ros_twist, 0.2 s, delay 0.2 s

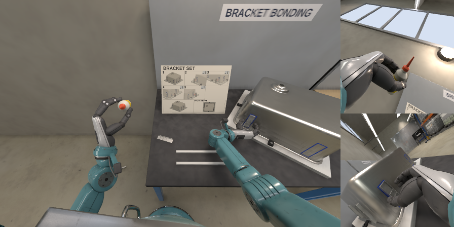R 578 -371 866, 85 -52 -11, -51 -86 4, 44, tips 15 18 124, 21 76 125, 4 76 126. L 406 193 1110, 86 -48 18, -27 -72 -64, 30, tips 15 -22 125, 21 -67 126, 4 -68 125. Base. Head 6 48. Camera 136 8 1392, 66 7 -74, 10 -99 0

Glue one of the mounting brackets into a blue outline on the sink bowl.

right_twist: {linear: {x: -0.043, y: 0.026, z: 0.001}, angular: {x: 0.21, y: 0.03, z: 0.93}}
right_gripper: {position: 0.046}
right_thumb: {thumb_x: 0.000, thumb_y: 0.000, thumb_z: 0.000}
right_index: {index_x: 0.000, index_y: 0.000, index_z: 0.000}
right_middle: {middle_x: 0.000, middle_y: 0.000, middle_z: 0.000}
left_twist: {linear: {x: 0.000, y: 0.000, z: 0.000}, angular: {x: 0.00, y: 0.00, z: 0.00}}
left_gripper: {position: 0.015}
left_thumb: {thumb_x: 0.000, thumb_y: 0.000, thumb_z: 0.000}
left_index: {index_x: 0.000, index_y: 0.000, index_z: 0.000}
left_middle: {middle_x: 0.000, middle_y: 0.000, middle_z: 0.000}
cmd_vel: {linear: {x: 0.000, y: 0.000}, angular: {z: 0.00}}
head: {pan: 0.00, tilt: 0.00}
